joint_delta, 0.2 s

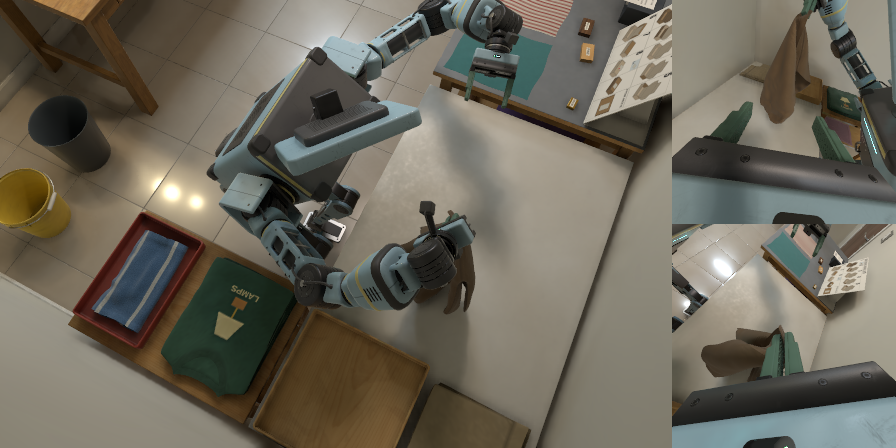R joints 151 30 -64 55 131 -101 90, 544 -151 487, 0 76 -65, 60 52 61, 5. L joints 126 69 -55 101 -37 66 -35, 484 240 397, 21 -93 -30, -98 -22 0, 84. Torso joints 297. Base. Camera 556 -629 1543, -21 31 -93, 88 47 -4

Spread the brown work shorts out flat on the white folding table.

R493508502501520507572499 L496502505499507494493503
